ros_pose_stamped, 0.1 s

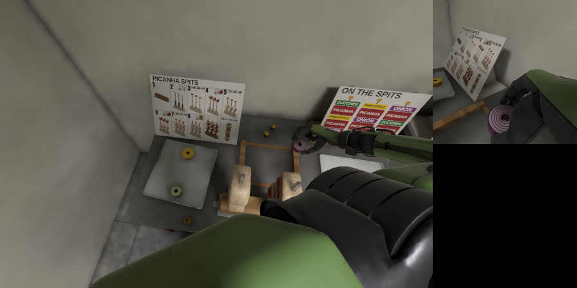R 316 -470 191, 14 48 -86, 99 0 16, 48, tips 15 16 124, 23 77 125, 6 79 125, -11 43 56. Base. Camera 110 -27 834, 46 -20 -87, -40 -92 0
pose: {position: {x: 0.3155, y: -0.4696, z: 0.1906}, orientation: {x: -0.668, y: -0.697, z: -0.231, w: 0.122}}
gripper: {position: 0.0475}
thumb: {thumb_x: 0.0149, thumb_y: 0.0158, thumb_z: 0.1242}
index: {index_x: 0.0230, index_y: 0.0771, index_z: 0.1250}
middle: {middle_x: 0.0061, middle_y: 0.0795, middle_z: 0.1254}
ring: {ring_x: -0.0107, ring_y: 0.0431, ring_z: 0.0558}
base: {forward: 0.0000, left: 0.0000, turn_left: 0.000}

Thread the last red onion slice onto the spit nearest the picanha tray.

pose: {position: {x: 0.3171, y: -0.4684, z: 0.1914}, orientation: {x: -0.668, y: -0.697, z: -0.231, w: 0.123}}
gripper: {position: 0.0330}
thumb: {thumb_x: 0.0146, thumb_y: 0.0238, thumb_z: 0.1232}
index: {index_x: 0.0227, index_y: 0.0743, index_z: 0.1246}
middle: {middle_x: 0.0060, middle_y: 0.0741, middle_z: 0.1245}
ring: {ring_x: -0.0108, ring_y: 0.0432, ring_z: 0.0557}
base: {forward: 0.0000, left: 0.0000, turn_left: -0.026}
